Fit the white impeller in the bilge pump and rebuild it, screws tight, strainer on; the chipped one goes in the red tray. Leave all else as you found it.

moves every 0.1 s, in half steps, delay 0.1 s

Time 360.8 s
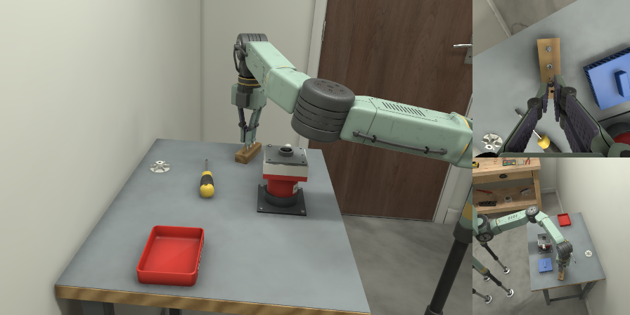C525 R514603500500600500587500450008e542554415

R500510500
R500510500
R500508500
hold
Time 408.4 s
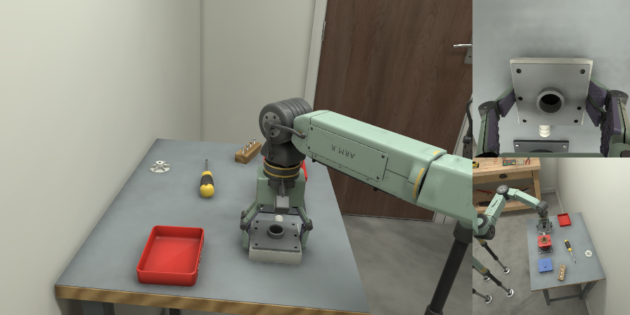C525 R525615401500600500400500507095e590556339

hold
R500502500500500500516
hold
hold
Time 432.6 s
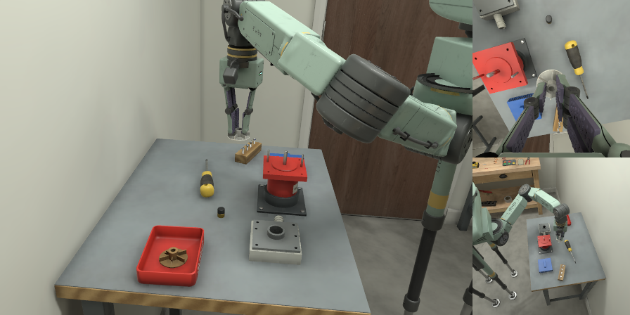C525 R511576454501600500406501533015e552536375

B454526500
B459524500
B469518500
B482510500
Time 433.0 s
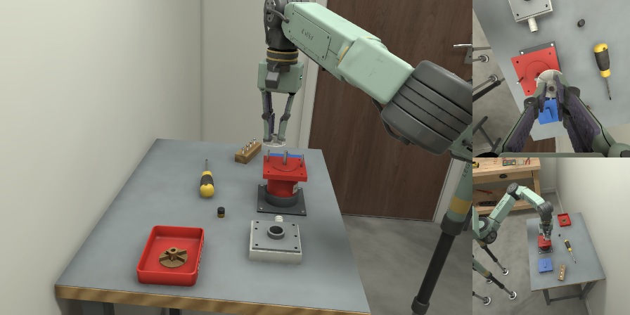C525 R531576445500600500406500533015e571536366

hold
hold
hold
hold
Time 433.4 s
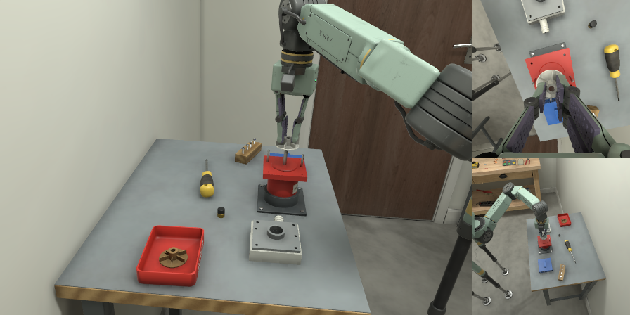C525 R533576444500600500406500533015e572536366

hold
hold
R498498500
hold
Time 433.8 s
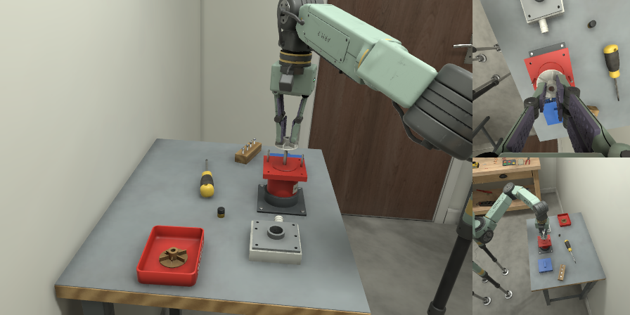C525 R533576444500600500406500533015e572536366

R500502500
R500510500
hold
R500504500
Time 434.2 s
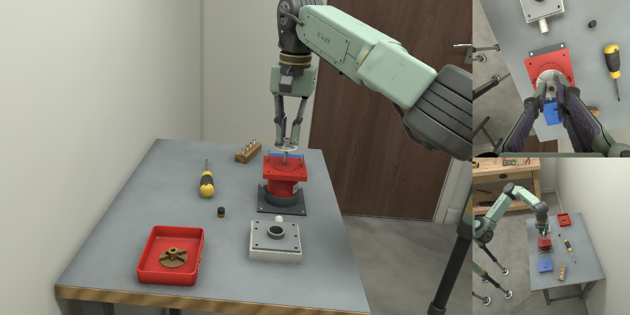C525 R533577444500600500406500533015e572537366

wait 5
R500502500
R502506500
R502510498
R500510498
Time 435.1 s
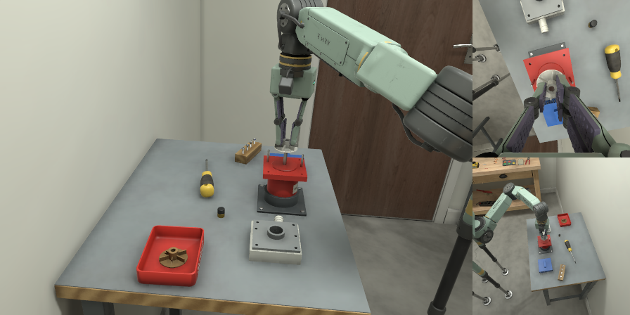C525 R533578444500600500406500533015e572537365

R500510500
R500512500
R500512500
R500512500
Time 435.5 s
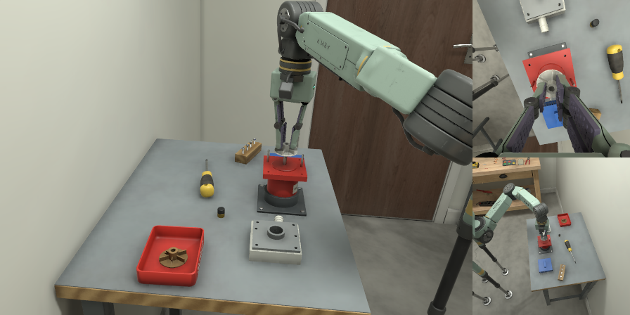C525 R533580444500600500406500533015e572538365

R500510500
R500510500
R500512500
R500512500
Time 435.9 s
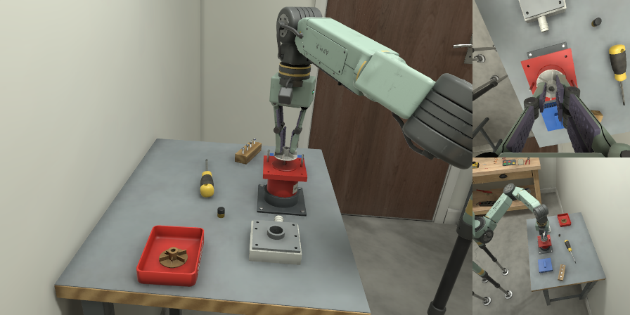C525 R533583444500600500406500533015e572539364

R500512500
R500510500
R500510500
R500510500
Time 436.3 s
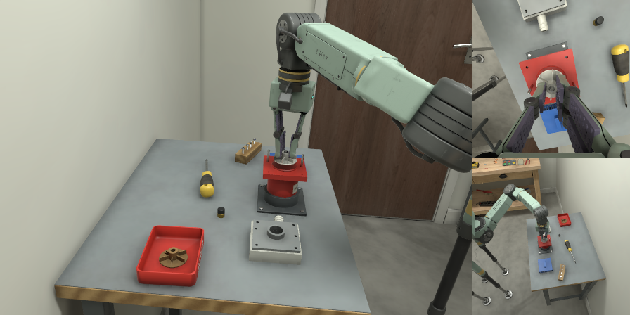C525 R533585444500600500406500533015e572540364

R500512500
R500512500
R500508500
R500504500
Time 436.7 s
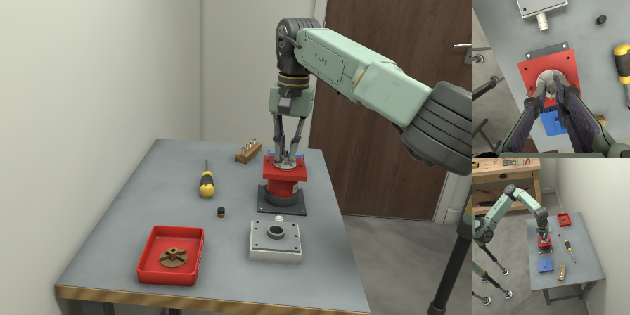C525 R533587444500600500406500533015e572541364

R500500500
hold
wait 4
R498500500500500500512
hold
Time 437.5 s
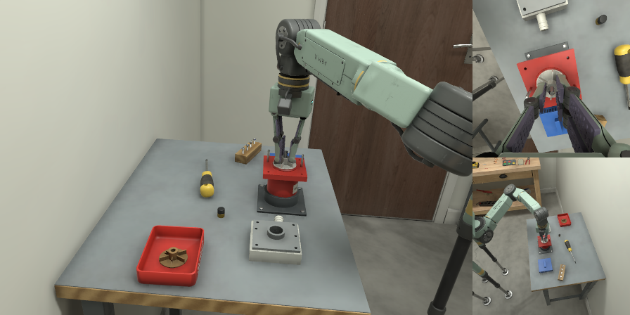C525 R533587444500600500406500533017e572541364

hold
hold
hold
hold
R500482500
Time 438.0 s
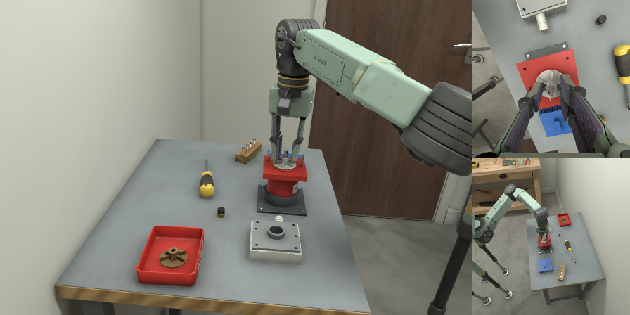C525 R533587444500600500406500533027e572541364

R498462498
R484450492500500500497
R464452482
R434472467
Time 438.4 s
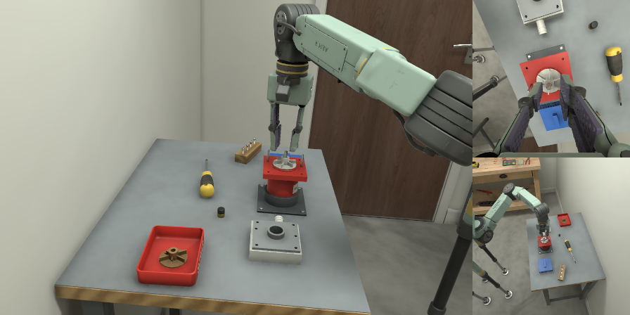C525 R529578442500600500406500533024e572537365

R413496455
R407520451
R411536453e480530508
R429560463e480540504
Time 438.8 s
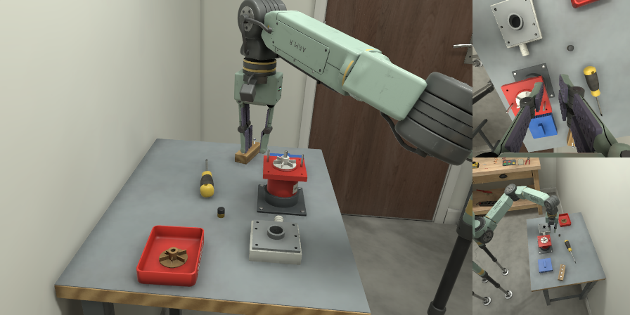C525 R511581432501600500406501533024e569541367

R442582471e484544500
R456588477e488546496
R466580482
R476560488
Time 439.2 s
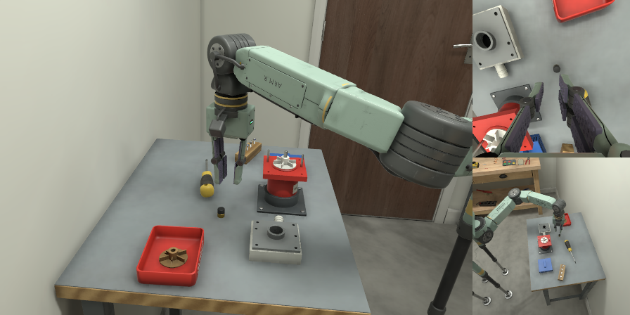C525 R500598427501600500406501533024e566550367

R484540492
R492518496
hold
hold
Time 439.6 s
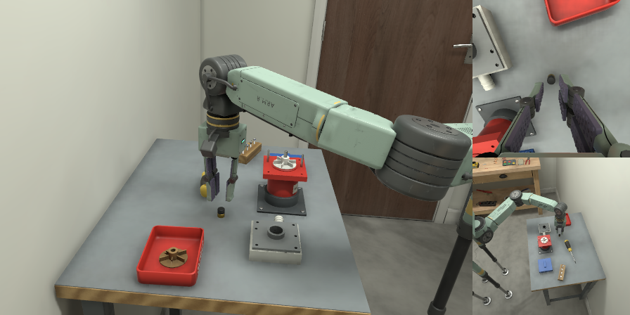C525 R498603426500600500406500533024e566553367

hold
hold
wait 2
R500516500
R500530500
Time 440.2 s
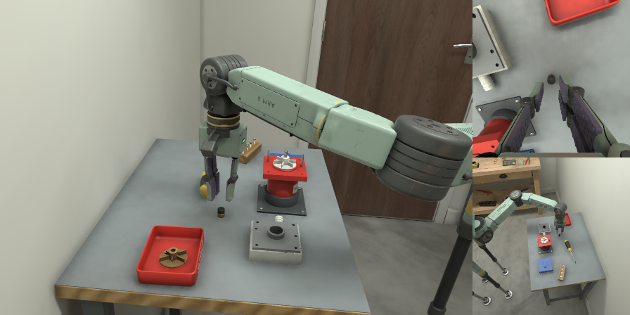C525 R498603426500600500406500533024e566553367

R500540500
R500540500
R502538500
R500528500
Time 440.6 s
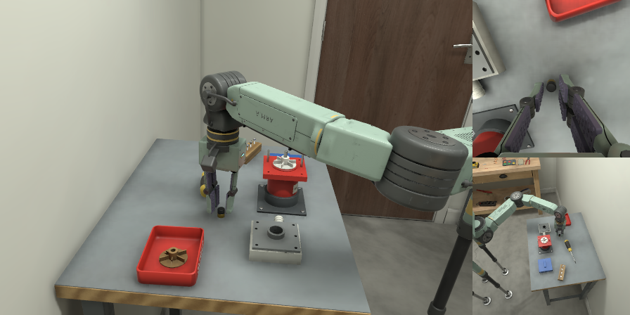C525 R498611426500600500406500533024e565556366

R500516500
hold
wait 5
R500500500500500500476
hold
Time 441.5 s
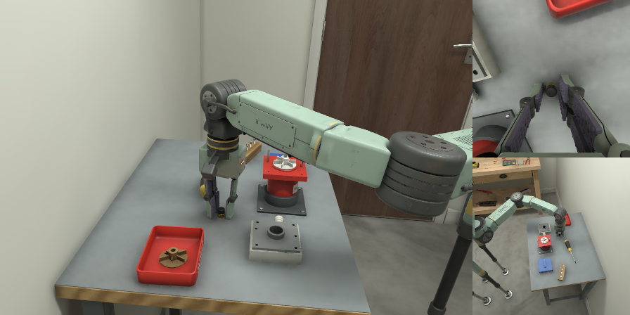C525 R498614426500600500406500533025e565558366

hold
hold
hold
hold
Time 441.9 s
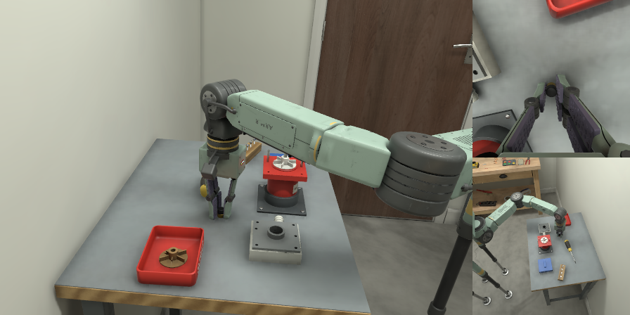C525 R498614426500600500406500533014e565558366

hold
hold
hold
hold
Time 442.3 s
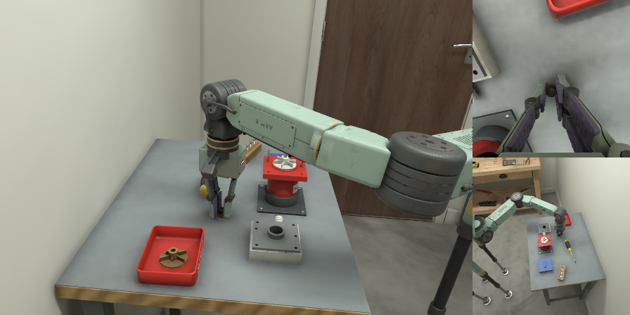C525 R498614426500600500406500533013e565558366

R500478500
R500454500
R506430502
R514418508
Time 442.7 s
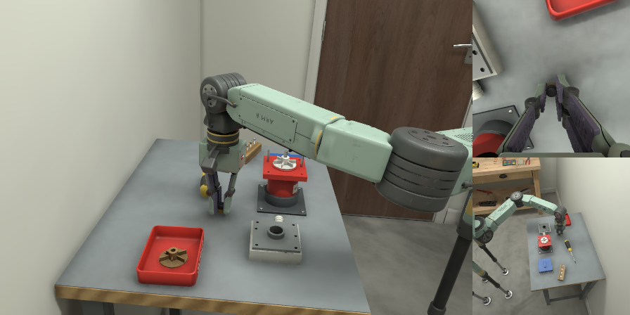C525 R498610426500600500406500533013e566556366

R528404514
R544398525
R560402533e514454502
R573412539
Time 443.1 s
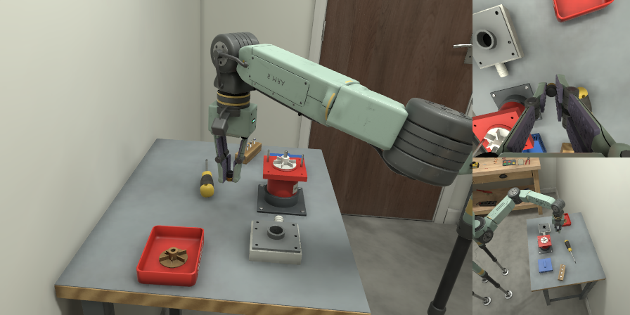C525 R506587430500600500406500533013e569543367

R585440543
R597460551
R593484549
R577502541500500498500
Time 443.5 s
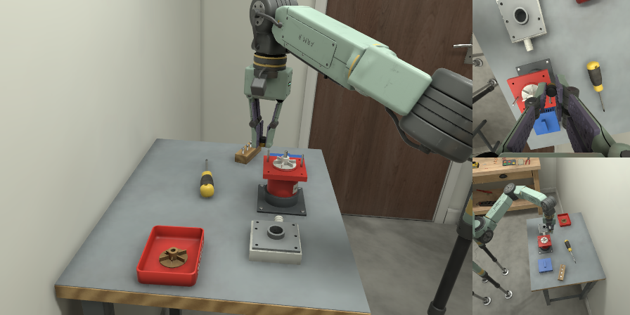C525 R524575440499600500406499533013e572536366

R550522527
R520534510e496520494
R502526502
R500512500
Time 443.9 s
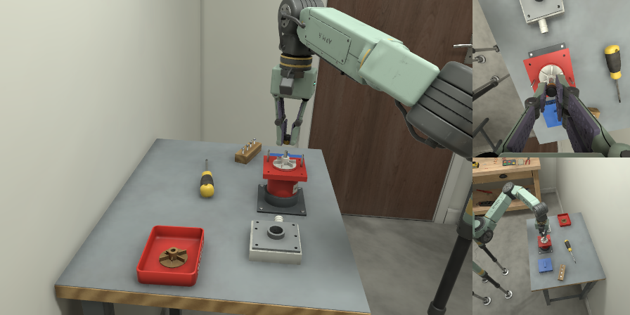C525 R533580444500600500406500533013e572538365

hold
hold
hold
hold
hold
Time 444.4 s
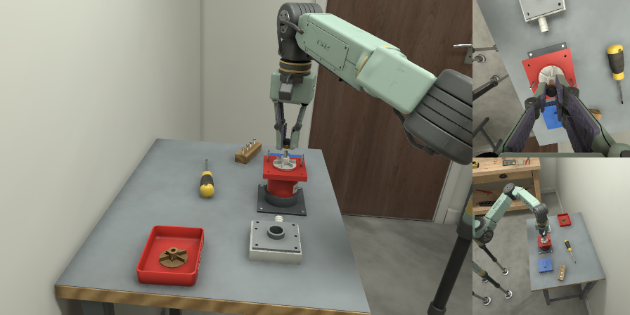C525 R533580444500600500406500533013e572538365

R500502500
R500506500
R500508500
R500510500
R500512500
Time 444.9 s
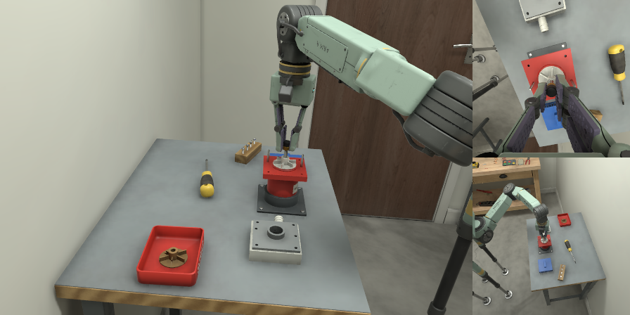C525 R533582444500600500406500533013e572538365

R500512500
R500512500
R500512500
R500510500
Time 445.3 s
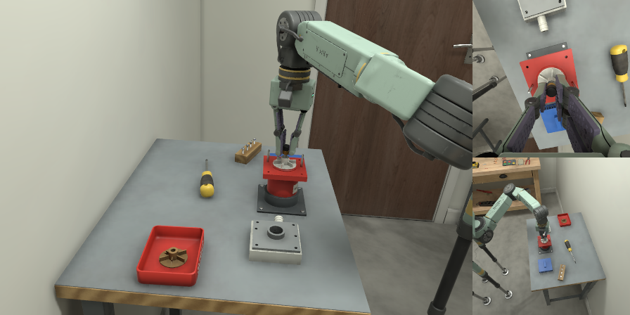C525 R533584444500600500406500533013e572539364

R500510500
R500510500
R500500500
hold
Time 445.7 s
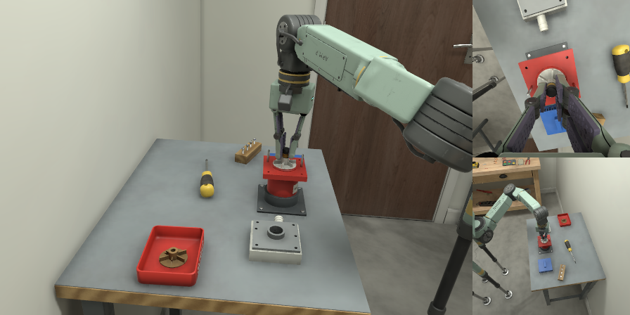C525 R533585444500600500406500533013e572540364

hold
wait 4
R500502502
R500506502
R500508500
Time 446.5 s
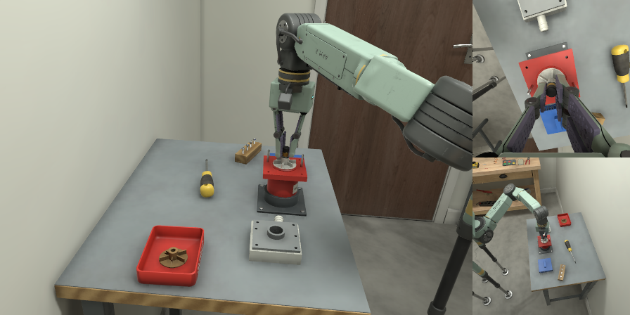C525 R533585444500600500406500533013e572540364

R500508500
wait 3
R500508502
R500508500
R500506498
R500506500
R498506500
hold
R498506502
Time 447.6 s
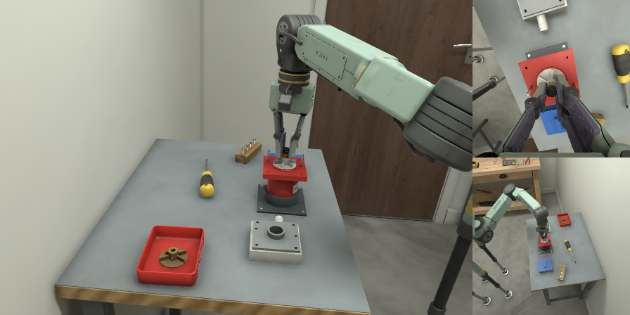C525 R533586444500600500406500533013e572540364

R498508504
R500506502
hold
R502506504
R502508502
R504506500
hold
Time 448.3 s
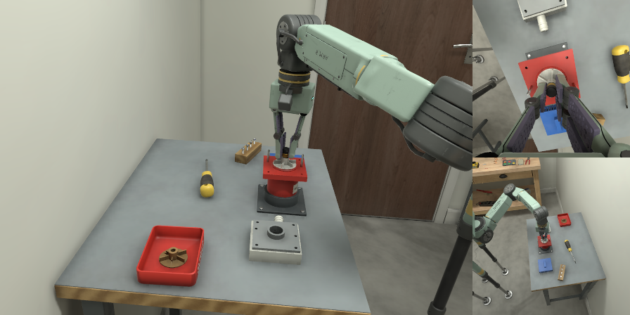C525 R533586444500600500406500533013e572540364

hold
R502508498
hold
R500506496
hold
R498506496
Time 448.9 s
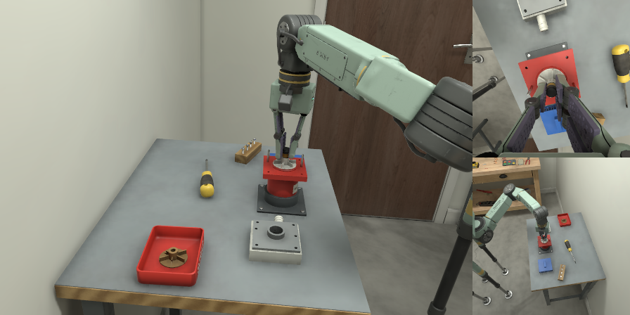C525 R533586444500600500406500533013e572540364

R496508498
hold
R494506498
hold
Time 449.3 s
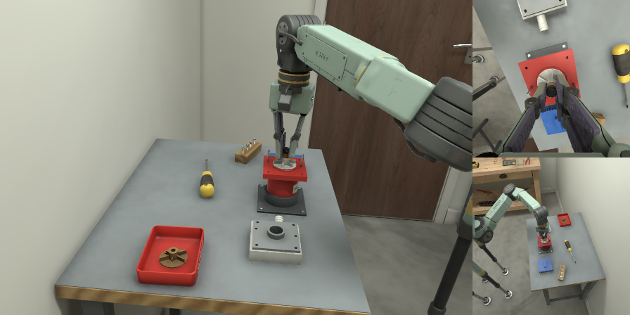C525 R533586444500600500406500533013e572540364

R494508502
hold
R494506502
R494506504
R494506506
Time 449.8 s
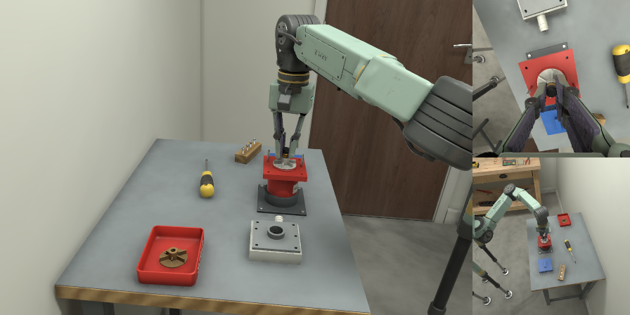C525 R533586444501600499406501533013e572540365

R496508506
R498506506
R502506504
R502506502
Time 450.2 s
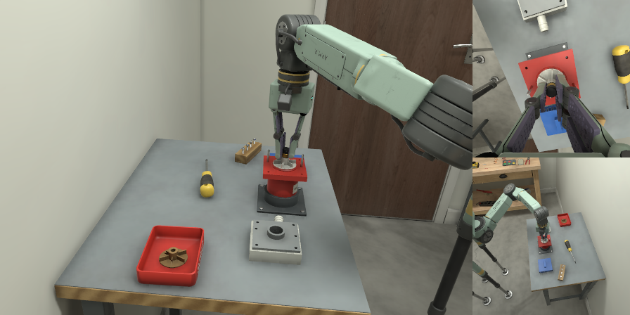C525 R533586444500600499406500533013e572539364

R504506500
R504506498
R502508496
hold
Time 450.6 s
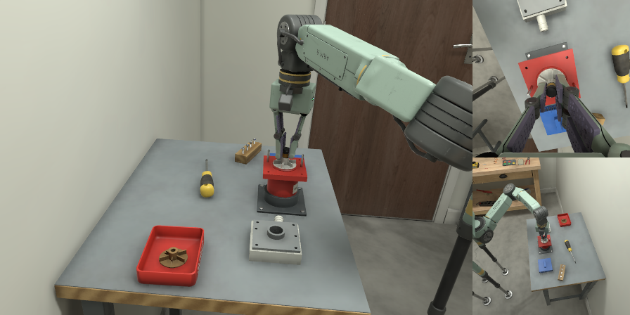C525 R533586444499600500406499533013e573540364

hold
R504506498
R504506496
R506506494
R508508494
hold
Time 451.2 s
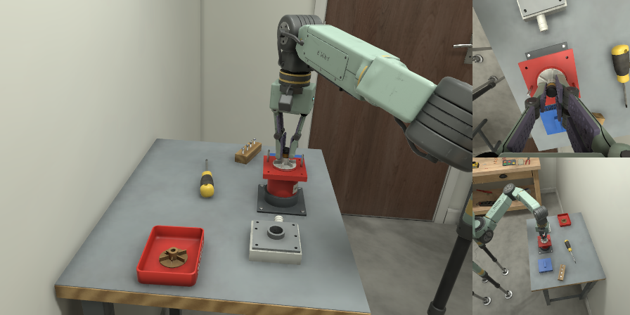C525 R533586444499600501406499533013e573540363

R500500500500500500500
hold
hold
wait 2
R500500498500500500510
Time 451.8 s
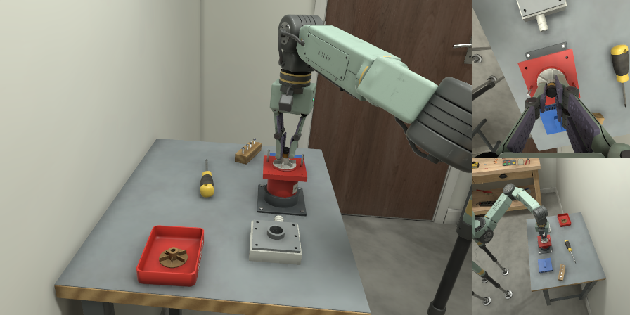C525 R533585444499600501406499533013e573540363

R500500498500500500508
hold
hold
hold
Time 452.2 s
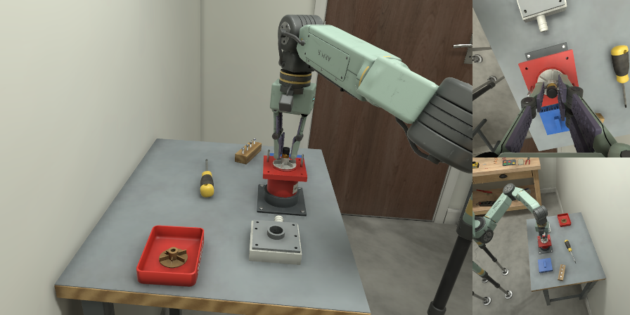C525 R533585444499600501406499533021e573540363

hold
R500492500
R500484500
R500486502
hold
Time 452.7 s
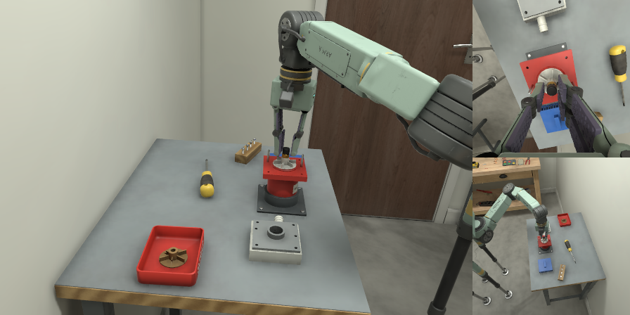C525 R533583444499600501406499533021e573539364

R500500500
R500500500500500500479
R500500500
hold
hold
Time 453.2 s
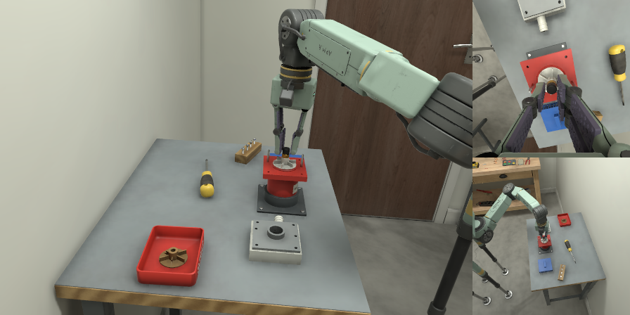C525 R533583444499600501406499533016e573538364

hold
hold
hold
hold
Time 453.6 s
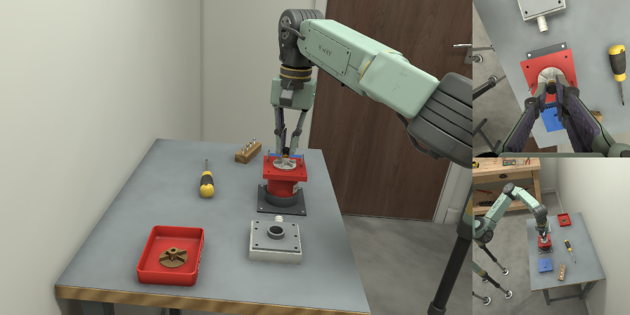C525 R533583444499600501406499533014e573538364

hold
hold
R500506500
R500510500
R500514500
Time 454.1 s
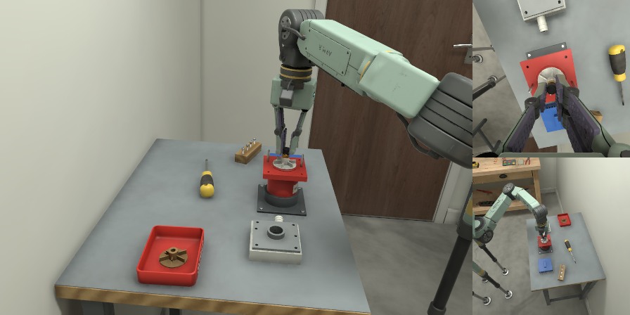C525 R533583444498600501406498533013e573538364

R500520500
R500524500
R500528500
R500532500
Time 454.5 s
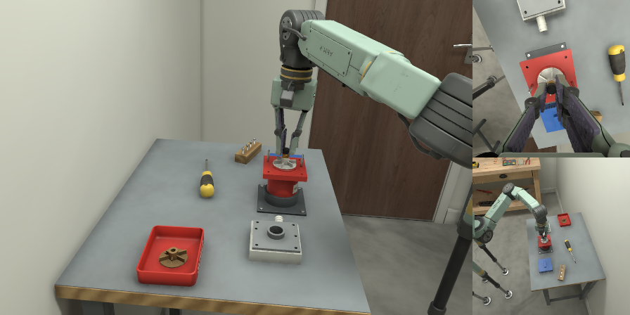C525 R533583444498600501406497533013e573539363

R500536500
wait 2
R500528500
R500518500
R500506500
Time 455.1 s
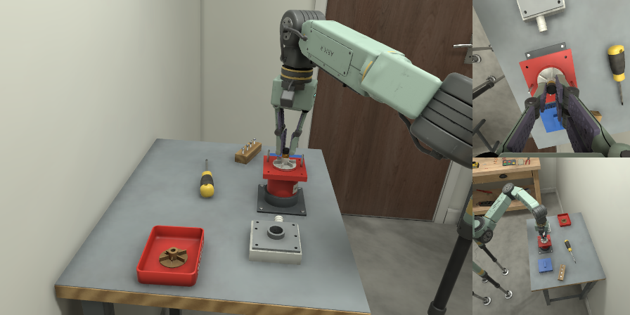C525 R533583444498600501406497533013e573539363

R500498500
R500496500
hold
hold
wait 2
